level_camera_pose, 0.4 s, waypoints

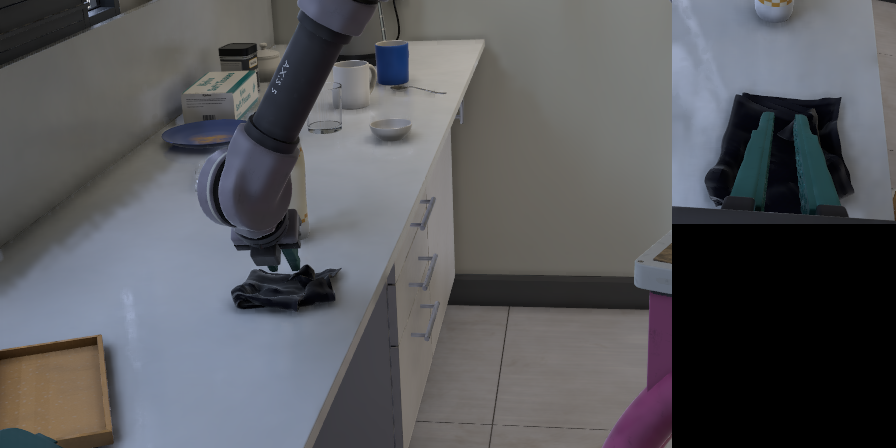R -103 534 1394, 10 66 74, 99 -2 -11, 18. Camera 1394, -2 33 94, 100 6 0
R474634599510566574599498489018

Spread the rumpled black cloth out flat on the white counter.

R475639600510566574599498489018
